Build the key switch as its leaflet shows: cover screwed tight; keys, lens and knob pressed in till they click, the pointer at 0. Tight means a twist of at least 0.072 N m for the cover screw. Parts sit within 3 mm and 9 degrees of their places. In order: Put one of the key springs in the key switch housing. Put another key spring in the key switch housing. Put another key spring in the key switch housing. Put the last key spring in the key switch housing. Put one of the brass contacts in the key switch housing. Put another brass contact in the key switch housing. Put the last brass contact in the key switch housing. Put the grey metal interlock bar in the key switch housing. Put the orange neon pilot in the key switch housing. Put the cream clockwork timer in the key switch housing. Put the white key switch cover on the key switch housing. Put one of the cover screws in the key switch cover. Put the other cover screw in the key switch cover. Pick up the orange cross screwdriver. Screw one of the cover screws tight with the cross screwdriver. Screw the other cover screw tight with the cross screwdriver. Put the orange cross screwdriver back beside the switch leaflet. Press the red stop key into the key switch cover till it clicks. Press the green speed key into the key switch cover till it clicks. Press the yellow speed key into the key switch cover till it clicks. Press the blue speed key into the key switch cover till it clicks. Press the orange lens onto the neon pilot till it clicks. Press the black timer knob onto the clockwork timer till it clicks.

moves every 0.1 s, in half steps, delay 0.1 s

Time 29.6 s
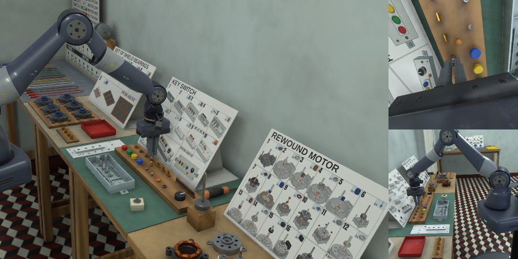C522 R475673604501600500416500445009e414560581

R447484460
R430494447
R420498440
R418498439
R418500439
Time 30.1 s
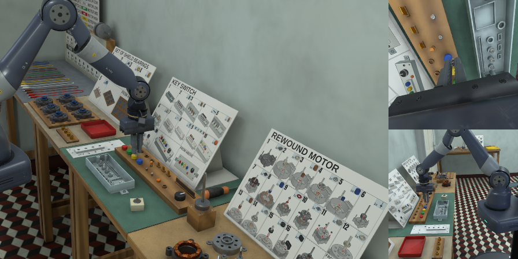C522 R460668593501600500416500445009e404549575

R427504448
R441510458
R463526473
R482542487
R493542495
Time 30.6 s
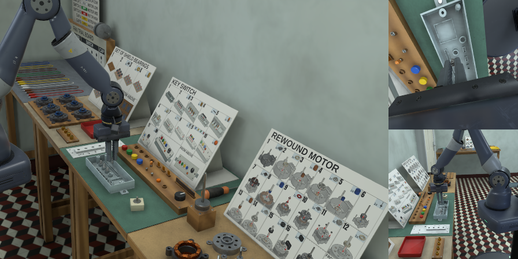C522 R443671581501600500416501445009e396543569

R498530499
R498514499
hold
hold
hold
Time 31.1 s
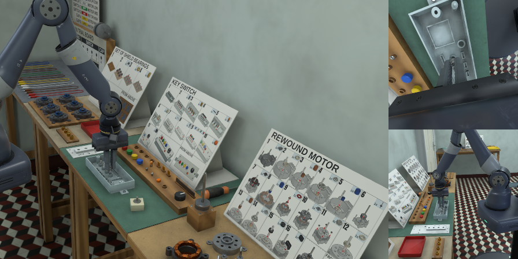C522 R442678580500600500416500445009e401546570

R501500498
R501504498
R501508498
R501508498
R498508499
R498510499
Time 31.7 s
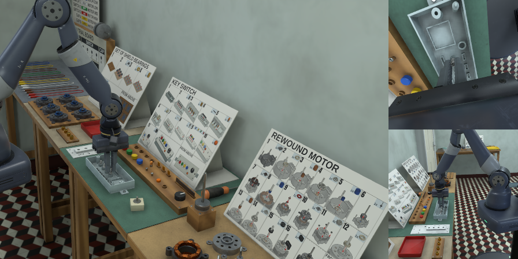C522 R442680580500600500416500445009e402547570

R498500499
R498498499500500500504
hold
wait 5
R499500502
R499500502502500501500
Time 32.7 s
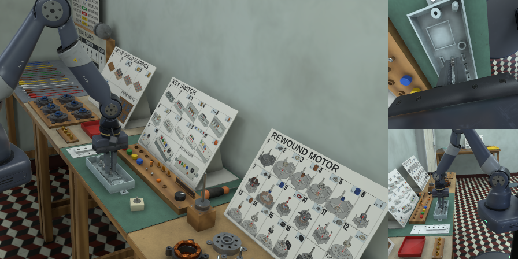C522 R442680580501600500416500445009e402547570

R500502500
R498504499
R498508499
R500510500
R500508500
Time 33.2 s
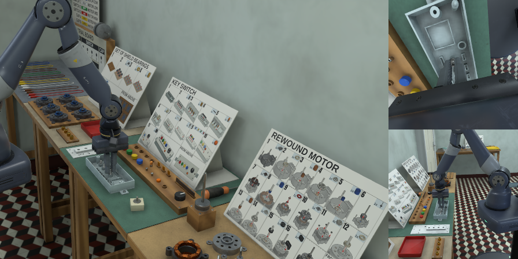C522 R442681580500600500416500445009e403548570

R500504500
hold
hold
R498498499500500500510
R498498499500500500509
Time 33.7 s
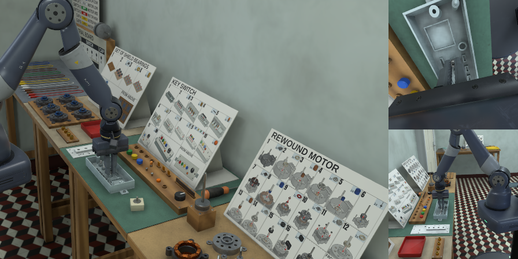C522 R442682580500600500416500445009e404549570

hold
hold
R500498500
R500488500
R500474500
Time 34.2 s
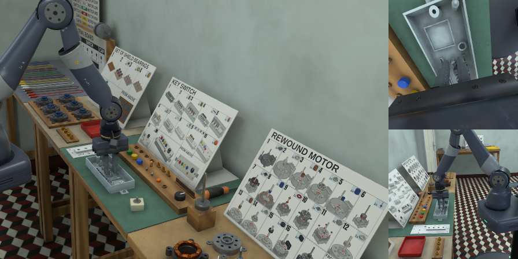C522 R442682580500600500416500445018e404548570

R504456501
R515444503500500500492
R538456512
R564476521
R583492528
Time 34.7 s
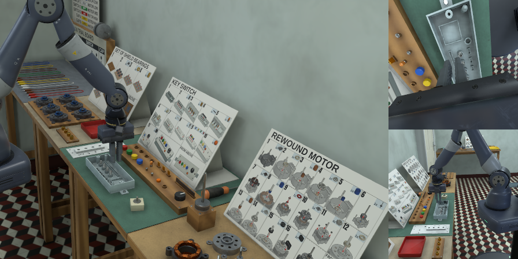C522 R448671582500600500416500445010e398544569

R594496533
R600498535
R597500533
R588504528
R570506523500500497500
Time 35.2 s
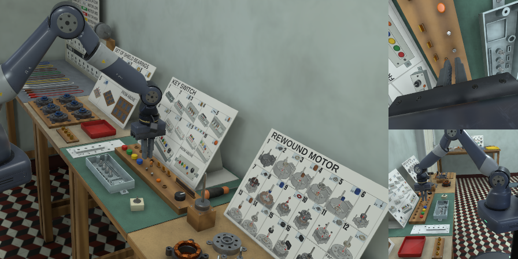C522 R474670590500600500416500445010e411555573

R543512516
R519518508
R504514501
hold
R498498499
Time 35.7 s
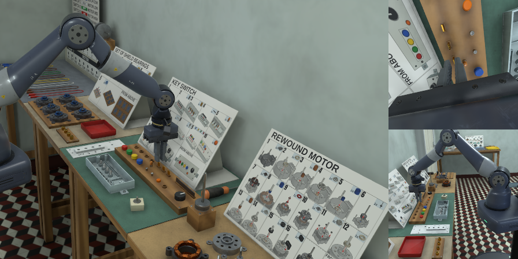C522 R483674593500600500416500445010e418563576

hold
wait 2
R497508500
R497516500
R498520499
R498518499
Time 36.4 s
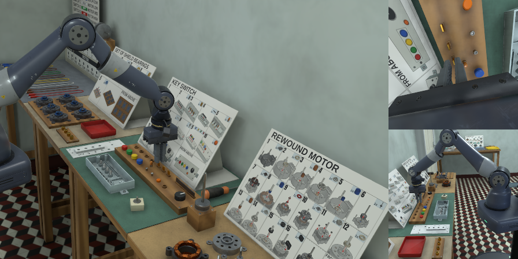C522 R483675593501600500416500445010e419564576

R498510499
R498502499
hold
R498498499500500500490
hold
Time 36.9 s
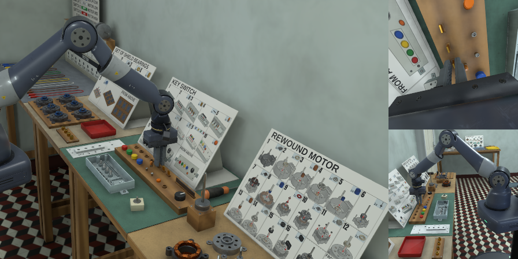C522 R483678593501600500416500445010e420565576

hold
hold
hold
hold
R498492499
R498482499
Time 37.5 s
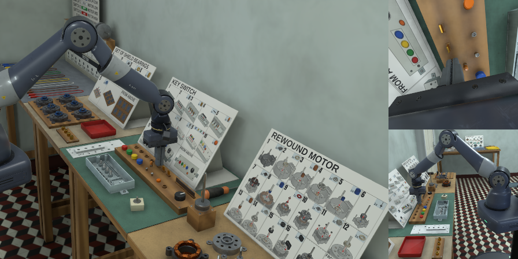C522 R483678593501600500416500445002e420565576

R496466499
R491452499
R472454497
R446472493
R421490490
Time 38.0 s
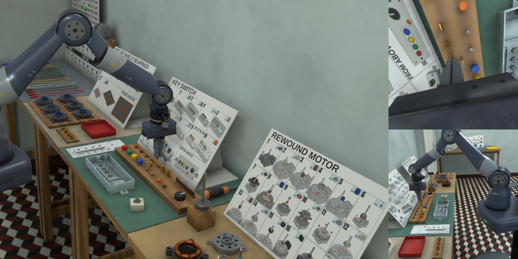C522 R480669593501600500416501445002e415559575

R405496489
R396498487
R393498488
R393500488
R394498486
